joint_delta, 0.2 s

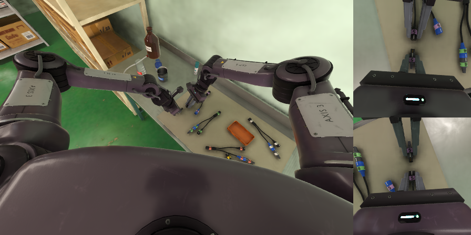R joints 87 9 -121 59 -50 38 22, 523 -4 18, -27 36 -89, 80 60 0, 16. L joints 82 39 -114 105 -36 -16 94, 480 54 17, 27 -36 -89, -80 -60 0, 15. Torso joints 759. Base. Camera 119 10 628, 45 7 -89, 15 -99 0

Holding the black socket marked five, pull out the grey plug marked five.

R499500499500500500499516 L500499500499500500500485 B500500500
